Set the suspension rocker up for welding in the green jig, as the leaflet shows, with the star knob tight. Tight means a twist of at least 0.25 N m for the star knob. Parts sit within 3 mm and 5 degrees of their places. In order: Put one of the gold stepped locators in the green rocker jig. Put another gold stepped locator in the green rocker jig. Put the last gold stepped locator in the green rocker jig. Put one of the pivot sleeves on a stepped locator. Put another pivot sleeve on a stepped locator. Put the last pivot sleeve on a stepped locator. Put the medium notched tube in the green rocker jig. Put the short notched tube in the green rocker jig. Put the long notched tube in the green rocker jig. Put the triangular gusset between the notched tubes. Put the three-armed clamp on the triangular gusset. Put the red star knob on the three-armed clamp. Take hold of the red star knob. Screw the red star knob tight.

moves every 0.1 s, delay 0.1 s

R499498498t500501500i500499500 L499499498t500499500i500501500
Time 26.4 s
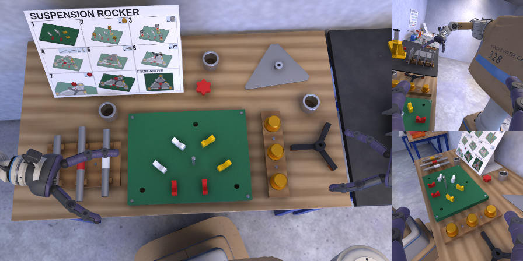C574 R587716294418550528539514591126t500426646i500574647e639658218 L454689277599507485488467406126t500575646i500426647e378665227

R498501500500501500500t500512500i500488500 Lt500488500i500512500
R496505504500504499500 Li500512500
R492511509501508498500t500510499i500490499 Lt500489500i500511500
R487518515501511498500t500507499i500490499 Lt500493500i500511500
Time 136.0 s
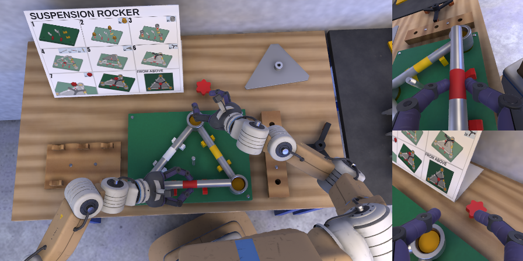C574 R507757348452559565580500560045t500469646i500530646e595744286 L495763287576563519504525403016t500516646i500484646e414726229

L499502498501500504500
L499502498500500504500
L500502499
L501503499
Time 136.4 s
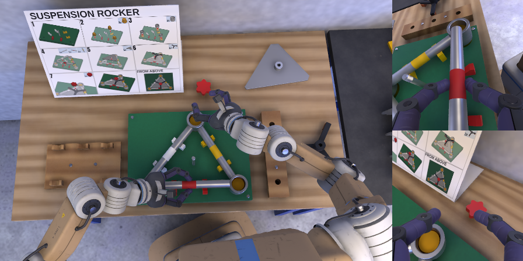C574 R507757348452559565580500560045t500469646i500530646e595744286 L495764287572567520502526403016t500516646i500484646e414725231

L501505498
L501506499
L501506499500499499500
L500506499500500498500
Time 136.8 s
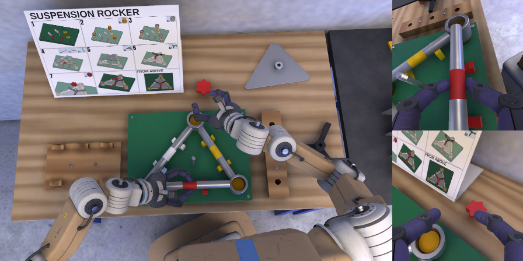C574 R507757348452559565580500560045t500469646i500530646e595744286 L495768287572567520503526403016t500516646i500484646e415726230

L500508499501500497500
L500511498500500496500
L499510498
L500509499
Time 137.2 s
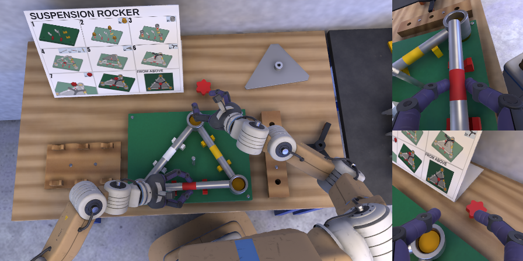C574 R507757348452559565580500560045t500469646i500530646e595744286 L495772287575563520504526403016t500516646i500484646e415729227

L500506499
L500503499
hold
hold
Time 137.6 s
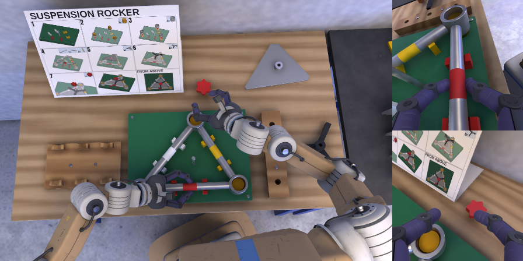C574 R507757348452559565580500560045t500469646i500530646e595744286 L495774287575563520504526403015t500516646i500484646e416729227

R506499503500499500500 L500501499t500490496i500515494
R515500508500498500500 L500500499t500497499i500505499
R528501514500497500500e509503491 L500495499t500501500i500499500
R539502520500495500500e520496499 L500488499t500503500i500497500
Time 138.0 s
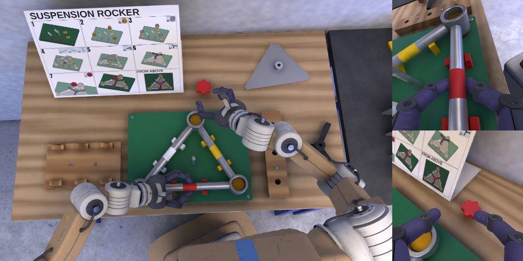C574 R513757351450559564578500562045t500469646i500530646e597745283 L495774287575563520504526403018t500518646i500483647e416729227

R547503523500494500500e529489505 L500475499t500505500i500495500
R549503525500494500500e535484508 L499464499t500506500i500493500
R548502525500494501500e534482508 L496458498t500505500i500495500
R548501525500494501500 L490455496
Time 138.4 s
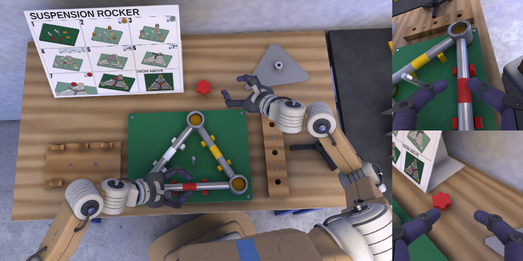C574 R531759361445558560573500568045t500469646i500530646e607741284 L495762287575564520504526404029t500523646i500478647e414726228

R549501525500494500500 L482457494e478471503
R548501525500494500500 L476460492e472465497
R548503526501494500500 L473461491e473465494
R546507525501494500500 L476464492e479471493
